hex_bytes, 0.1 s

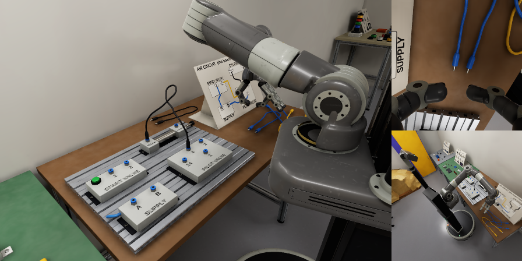R 247 474 1039, -1 99 -13, 86 -6 -50, 25, tips 0 -25 158, 30 122 159, 0 23 160, -30 125 157. Base. Camera 590, 0 50 87, 100 1 0

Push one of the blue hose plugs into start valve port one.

812803862806809881D65800800800800800800800800800800800800800800800
